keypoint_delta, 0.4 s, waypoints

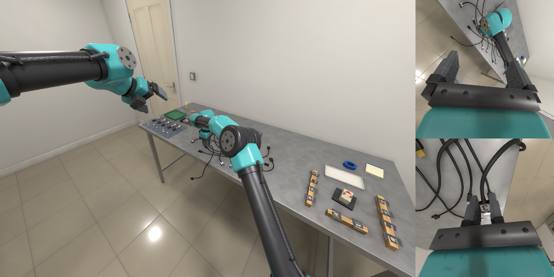R -8 550 742, 0 100 1, -50 1 -87, 20. L -211 191 530, 43 67 60, 85 -52 -3, 94. Camera 639, 0 57 82, 100 0 0

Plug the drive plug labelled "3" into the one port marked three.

R561495501498501474503500523 L500500500
